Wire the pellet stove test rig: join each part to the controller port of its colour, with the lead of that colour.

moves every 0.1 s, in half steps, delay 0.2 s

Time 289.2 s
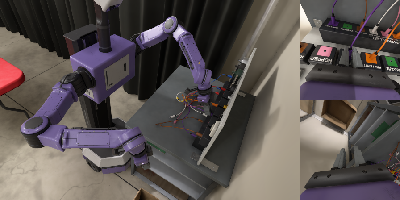C546 R517690334529596506480500598028e419646338 L598680401537590477553500585012e546608488

hold
hold
L522502485
hold
L523502487
hold
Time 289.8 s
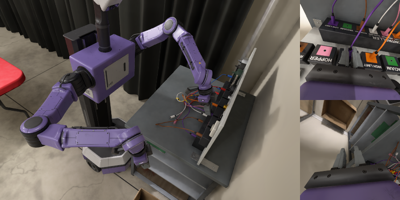C546 R517690334529595506480500598028e419646338 L598680401537590477553499585012e546609487

hold
L509502495497498498500e501498508
L500500500
L496500502498498499500
hold
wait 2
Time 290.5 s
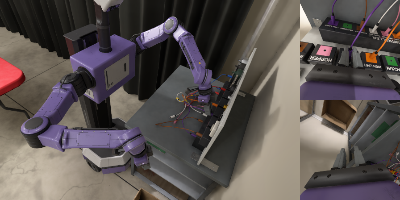C546 R517691333529596506480500598028e419646338 L598680401538590477552500585012e546608489

hold
L497500500500502500515
hold
hold
hold
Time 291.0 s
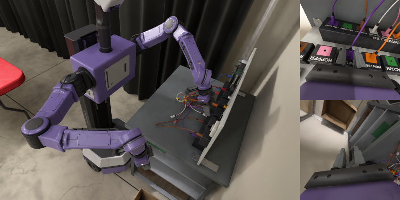C546 R518691333529596506480500598028e419646338 L597680401538590477552500585027e546608489

L489490507
L474474517
L449452536500502503500
L424434557503508505500e472448575
L407428579505514509500e474448601
L395432601510524513500e476458624
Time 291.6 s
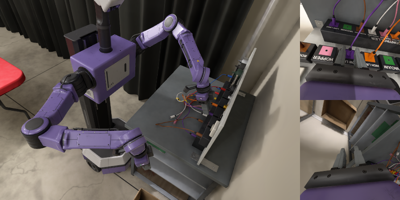C546 R518691333529596506480500598028e419646338 L594677403538590477553500585027e544605492

L395448621512534517503e484474640
L400470637517542521500e495496652
L412494650520550520500e504520656
L426518658521554519500e519552660
L445542660520556516500e539594661
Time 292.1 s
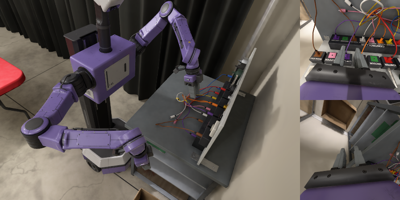C546 R517691333529596506480500598028e419646338 L576666422527593476565500576030e540597514

L462564658517556514500e544626654
L478590648515554510500e544650641
L491612631512550507500e529652622
L500630607509544505500e517646598
L507644579506538502500
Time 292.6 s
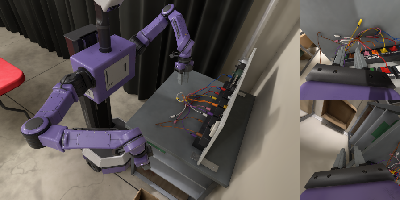C546 R517691334529596506480500598028e419646338 L566673451511598481587500549030e546614544

L509640553503530500500
L508624532500522500500
L508594516498514499500
L504566508498508499500
L503540502498504499500
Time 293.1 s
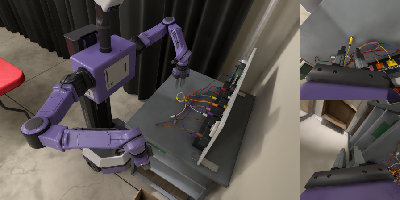C546 R518691334529596506480500598028e419646338 L567698466505598482597500526030e548637558

L502524501
hold
hold
hold
L500500500500502500500
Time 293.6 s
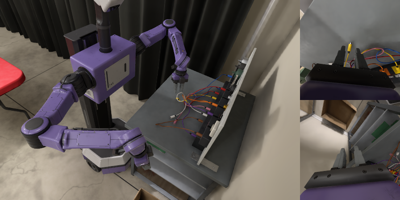C546 R517691333529596506480500598028e419646338 L568707467504598481598500522030e549640559

hold
hold
L500500500500500500500
L502508494
L505526481
L507544475
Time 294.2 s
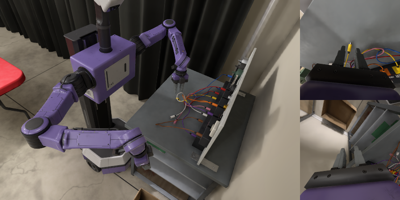C546 R517691334529596506480500598028e419646338 L568707467504598481598500521030e549641559

L508558473
L506558479
L504550488
L501536496
L500522500
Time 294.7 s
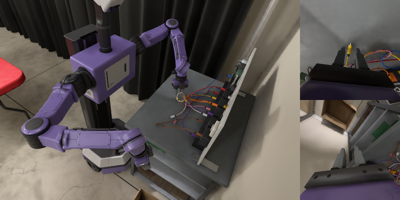C546 R518691333529596506480500598028e419646338 L569717463504598481598500522030e553637552

L500512500
hold
hold
hold
L500500500500500500470
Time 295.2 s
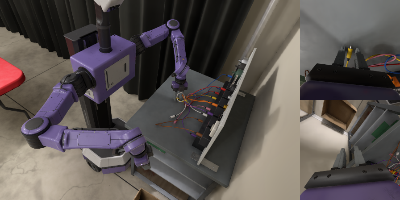C546 R517691333529596506480500598028e419646338 L569719463504598481598500522030e554638552

hold
hold
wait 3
L478490485504494501500e509486479
L456480468509488502500e517464455
L432470447510480503500
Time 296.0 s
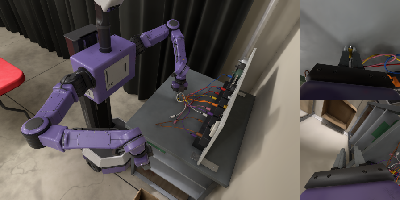C546 R517691334529596506480500598028e419646338 L569719463504598481598500522012e554638551

L420462430512474504500
L419458418510470503500
L418454413508466503500e505418377
L424450409505464504500e496426379
L432444406503462502500e485432386
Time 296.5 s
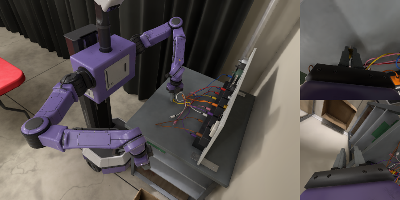C546 R517691333529596506480500598028e419646338 L559714453505599487594500534012e557627538

L445432405500462503500e475436396
L456422407499466502500e469440410
L472410412497470500500e466446430
L488402422497476500500e466454446
L506394431497482498500e469462465
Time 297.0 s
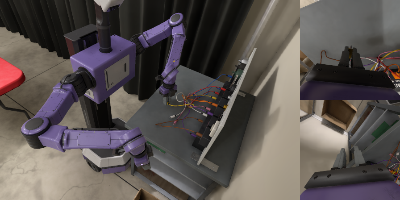C546 R517691333529596506480500598028e419646338 L546703436506599492583500555012e555613516

L522388443497488498500e472470478
L535384456497492498500e476476491
L546384470497496498500e482480504
L558386487497498498500e486484514
L568392505497500498500e491488524
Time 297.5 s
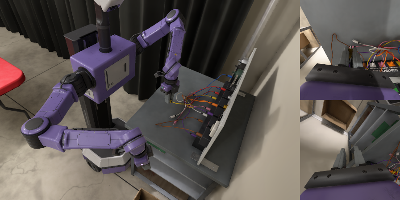C546 R517691333529596506480500598028e419646338 L547683423508599491576500565012e549606509

L577400525e496494535
L582412542498502499500e499500543
L585428560500504500500e504508554
L584442574500506500500e507516562
L582460587503510500500e510524571
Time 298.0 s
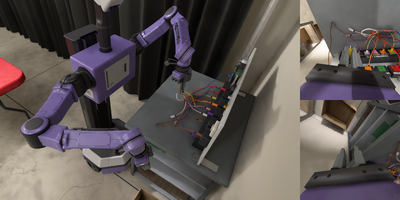C546 R517691333529596506480500598028e419646338 L559663424509599489576501566012e547604513

L577478599503514500500
L570498608504520501500
L562516612504524501500
L551534614506526502500
L542548612506528502500e510564587
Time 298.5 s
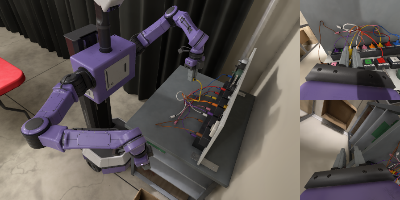C546 R517691333529596506480500598028e419646338 L575655440508599489580500560012e549608527

L531562609508528503500e510572584
L525574604508528503500
L518584600508528503500
L513592594509526505500
L506598589509526505500
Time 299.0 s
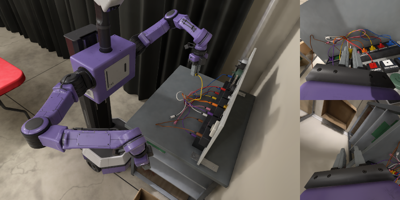C546 R517691334529596506480500598028e419646338 L583664461505599491589500545012e551620544

L503602584510524503500
L498604580512522504500
L495608578513522503500
L493610573515520504500
L493612571518520504500
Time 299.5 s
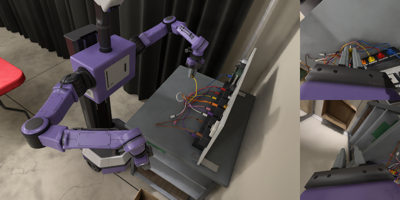C546 R517691334529596506480500598028e419646338 L585682478501600496596500529012e549634556

L492612568520516503500
L491612567522516505500
L490606561523512503500
L492596555523510503500
L493574541519508502500
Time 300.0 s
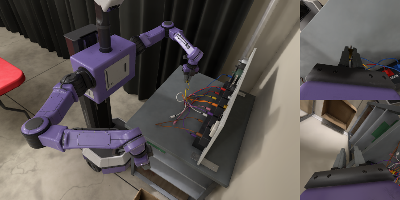C546 R517691334529596506480500598028e419646338 L584704491499600507598500517012e547645562

L495552529513506503500
L496530518
L498516509504502501500
L499508504
hold
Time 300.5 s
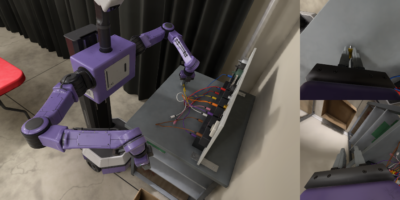C546 R518691333529596506480500598028e419646338 L583718499497598519599500512012e547648563

hold
L500500500
hold
hold
L500500500500500500515
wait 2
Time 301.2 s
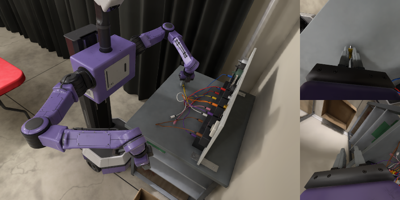C546 R517691334529596506480500598028e419646338 L583719500497598520599500511012e547648562

hold
L500484497
L498458493
L495426473496506499500
L489400446491514498500e510470485
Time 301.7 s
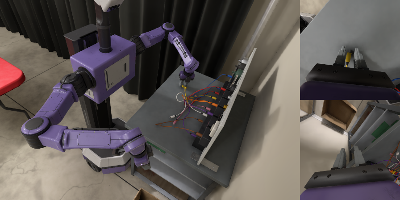C546 R518691334529596506480500598028e419646338 L583718500497598520599500512027e547648562

L482394410486524499500e520450468
L472404374479532501500e533434442
L464426349475536503500e539428424
L457444331471540505500e541432415
L449458325468540505500e541444410
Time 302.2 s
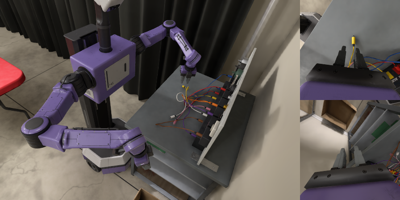C546 R517691334529596506480500598028e419646338 L580701486500599512600500499027e549642559

L445464321465540506500e537456407
L440466321461538507500e533466409
L439464319460536509500e531476405
L443464317457536512500e530488404
L448466317458536515500e530500397
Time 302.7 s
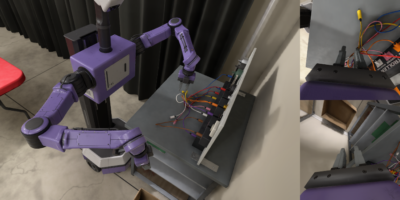C546 R517691334529596506480500598028e419646338 L570692453497600493597501474027e557630542

L456490323458534518500
L463526336461530517500
L473562369468524515500
L484584411477516510500
L493582451485510506500
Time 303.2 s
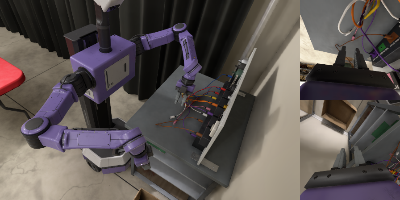C546 R517691333529596506480500598028e419646338 L561690420483594470588501453027e563630522

L497566478
L501546493e507526498
L501528498e504518501
Le503514502
L500508500
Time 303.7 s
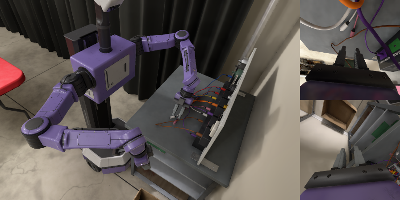C546 R518691334529596506480500598028e419646338 L559703412477591464585501448027e566637514

hold
hold
hold
L505520507500500500496
L509540512500500500494
L512562517500502500500
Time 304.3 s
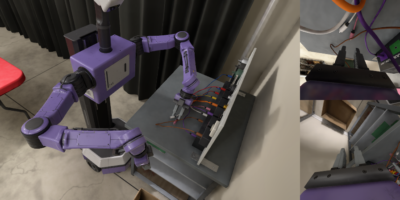C546 R517691333529596506480500598028e419646338 L559704412478590464585500448027e566639514

L511572519
L509566515
L505552509
L502532504
L500520503
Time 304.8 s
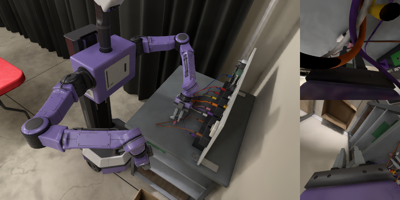C546 R518691334529596506480500598028e419646338 L561714414477590464585500447021e567643515

hold
hold
hold
L500502500500500500479
hold
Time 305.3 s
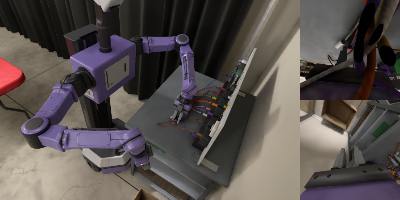C546 R517691334529596506480500598028e419646338 L561718415477590464585500447021e567645515

hold
hold
hold
hold
hold
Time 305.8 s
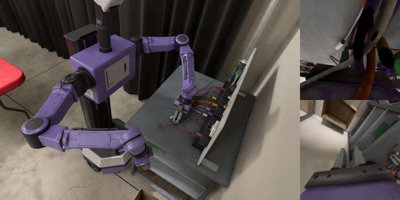C546 R517691334529596506480500598028e419646338 L561718415478590464585500447012e567645515

hold
hold
hold
L512488520
L523468536e497496543
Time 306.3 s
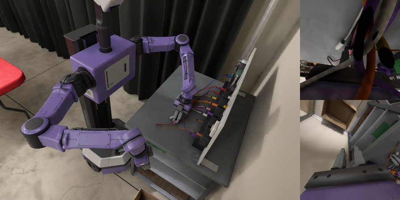C546 R517691334529596506480500598028e419646338 L561718415478590464585500447012e567645515

L530426546500496500500e492482555
L526388541500492500500
L511360511502484501500
L494350475503474502500
L472364429506456505500
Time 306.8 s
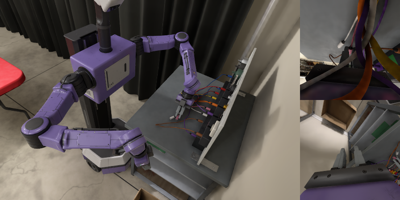C546 R518691334529596506480500598028e419646338 L565710420478590463586500448012e566643522

L459390394508436506500e478412409
L459422371508412506500e466408382
L473444367509392505500e450404369
L506454393507374501500e433400381
L540458430505362497500e420398398
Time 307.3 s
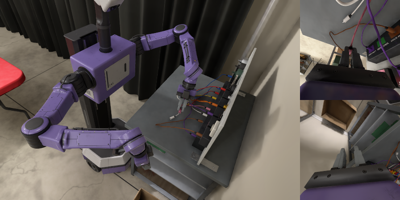C546 R517691333529596506480500598028e419646338 L561686406489592462598504483012e561624507

L563460465501358493500e411404419
L572464486497364488500e410416427
L574476487494386485500e423444429
L572490480494414485500
L559500477496446489500
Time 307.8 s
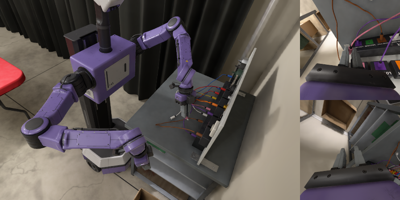C546 R517691333529596506480500598028e419646338 L566679394519593469582502558012e548609493

L545506479
L528506487497488498500
L517504495498494499500
L507502498
hold
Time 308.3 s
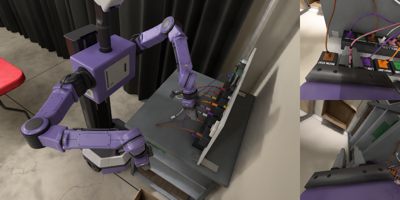C546 R518691333529596506480500598028e419646338 L577678391536590477553500584012e541607483

L501500498500500500500
hold
hold
hold
hold
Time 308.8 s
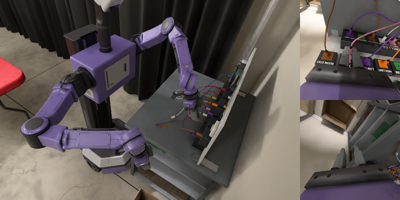C546 R517691333529596506480500598028e419646338 L578679390537590477553500585012e541607482

L516500490
L533500478
L544502471
L545502472
L540502475
L533500480498500499500
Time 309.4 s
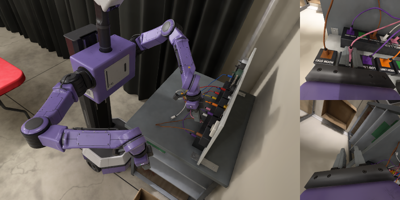C546 R517691334529596506480500598028e419646338 L582679388536590478553500585012e542610480

L529500482497500498500
L525500484
L525500484497500495500
hold
L521500486
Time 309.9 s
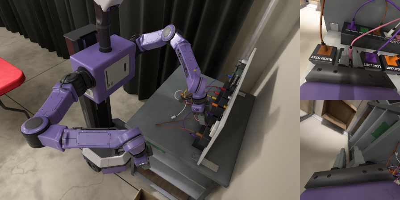C546 R517690334529596506480500598028e419646338 L587679385536591478553500585012e543615476

hold
hold
hold
hold
L505498497497500498500
L496498502498500499500e504492514
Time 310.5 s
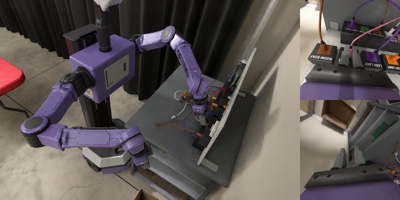C546 R517690334529596506480500598028e418646338 L588679384536591478553500585012e543616474

L495498503e503492515
Le504496511
hold
hold
hold
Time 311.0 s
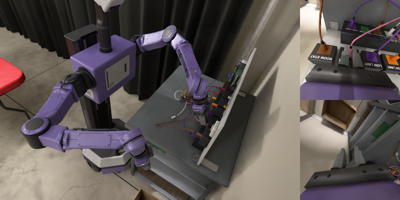C546 R518691333529596506480500598028e419646338 L588679384537590477553500585012e544615476

L494498501499500502515
hold
hold
hold
L498498503
L483482515502498501500
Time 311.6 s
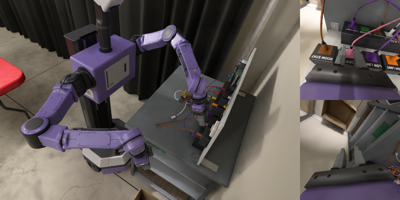C546 R517691334529596506480500598028e419646338 L587679384536590477553501585027e544615476

L464462533503494500500
L444442565503482500500
L433436598504464501500
L439454635509436502500e438410566
L457482665512410504500e431420558
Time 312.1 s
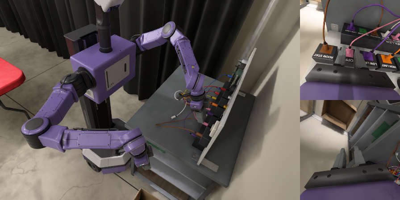C546 R518691333529596506480500598028e419646338 L583675388537591478551500586027e542610480

L476520682512388507500e437438542
L491546686511374509500e446454526
L499564685507366511500e461470517
L503572681503362512500e475480516
L503574678496358515500e487486523
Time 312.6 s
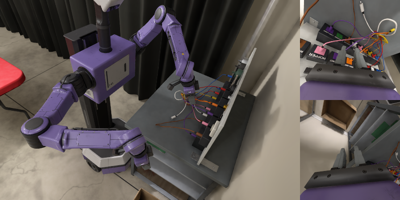C546 R517691334529596506480500598028e419646338 L575672417539592504499496600027e531595490

L503572671489356514500e498490534
L505566662482354514500e503490548
L507560653475354509500e506490561
L508562641472356503500e495486552
L512566627471366498500e478484521
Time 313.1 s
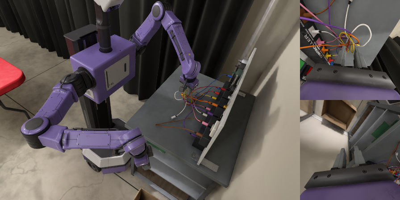C546 R517691333529596506480500598028e419646338 L576685449514595527421495561027e528592496

L512574601474390495500e475492483
L511576573481420492500e486500466
L509564543491452493500e502508468
L507548523497474495500e512510479
L504532511e511508489
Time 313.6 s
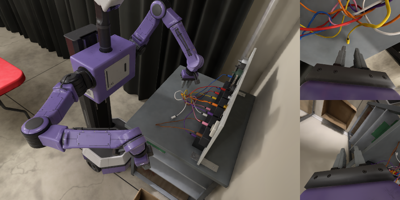C546 R517691334529596506480500598028e419646338 L578698472496599512401498483027e526590500

L502518504498496499500e508506493
hold
hold
hold
hold
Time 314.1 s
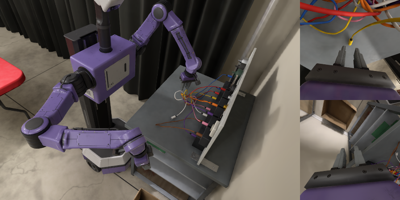C546 R517691334529596506480500598028e419646338 L579705475497600509404500472027e527591497

L501522493500502500500
L503542487
L505564481501504498500
L506574479501504498500
L505568484
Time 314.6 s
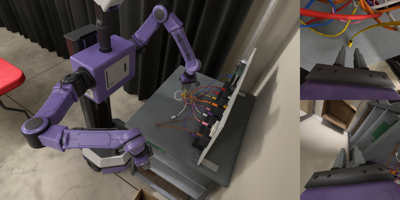C546 R517691334529596506480500598028e419646338 L579709474497600509404500473027e529592496

L502554491
L500534497
L500520500
hold
L500504500
